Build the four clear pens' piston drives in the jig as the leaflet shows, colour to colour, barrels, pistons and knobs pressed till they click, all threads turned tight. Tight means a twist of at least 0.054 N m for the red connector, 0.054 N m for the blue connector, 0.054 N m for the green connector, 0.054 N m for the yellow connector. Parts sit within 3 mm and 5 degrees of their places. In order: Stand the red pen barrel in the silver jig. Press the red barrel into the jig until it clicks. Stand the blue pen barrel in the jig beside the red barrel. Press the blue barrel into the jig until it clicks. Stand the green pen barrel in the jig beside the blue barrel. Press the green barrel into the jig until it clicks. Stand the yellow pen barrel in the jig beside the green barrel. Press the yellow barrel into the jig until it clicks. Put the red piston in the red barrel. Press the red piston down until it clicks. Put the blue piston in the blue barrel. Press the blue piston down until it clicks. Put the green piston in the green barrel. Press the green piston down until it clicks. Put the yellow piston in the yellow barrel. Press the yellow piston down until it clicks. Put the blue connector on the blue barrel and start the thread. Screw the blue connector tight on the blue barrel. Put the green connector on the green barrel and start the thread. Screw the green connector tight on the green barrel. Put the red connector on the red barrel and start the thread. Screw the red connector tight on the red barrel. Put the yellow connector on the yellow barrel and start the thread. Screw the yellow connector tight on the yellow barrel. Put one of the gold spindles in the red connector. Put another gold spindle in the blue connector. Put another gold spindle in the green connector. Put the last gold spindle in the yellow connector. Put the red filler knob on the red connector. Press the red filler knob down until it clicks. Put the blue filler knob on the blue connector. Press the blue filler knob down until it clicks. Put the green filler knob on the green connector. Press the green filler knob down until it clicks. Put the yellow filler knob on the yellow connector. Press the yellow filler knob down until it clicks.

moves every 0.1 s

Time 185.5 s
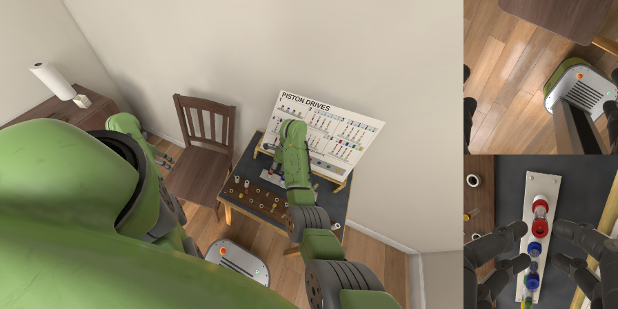C557 R551681348500600500521500598022t519481647i518519646m482519646r482482647e548628272 L411665338500600500600500505126t518574647i518426647m482426647r482574647e451621274

R500499508501442500500
R498499507500441500500
R496499506500440500500
R495499506501441500500
R493499504500441501500
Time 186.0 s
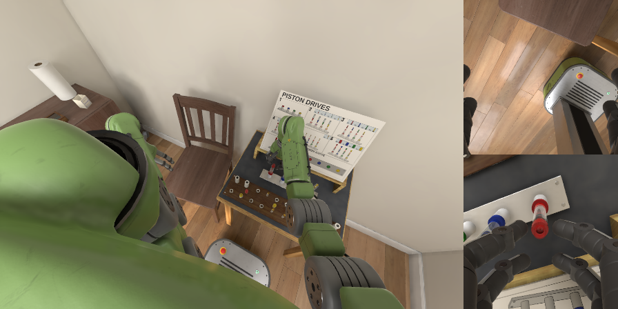C557 R550681352500600500423500564022t519481647i518519646m482519646r482481646e548624275 L411665338500600500600500505126t518574647i518426647m482426647r482574647e451621274

R492499502500441500500
R492499500501441500500
R491500498500441500500
R491499497500440500500
R492499495500441500500
